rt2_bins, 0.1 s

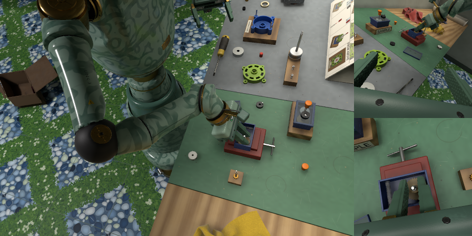R 507 -212 64, 57 7 -82, 10 -99 -1, 16. L 274 151 162, 57 -79 -23, -79 -61 10, 110. Base. Camera 577 -579 798, -34 41 -84, 89 42 -16

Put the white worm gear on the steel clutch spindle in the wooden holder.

0 128 128 128 128 128 128 194 128 128 128 128 128 128 0 128 128 128
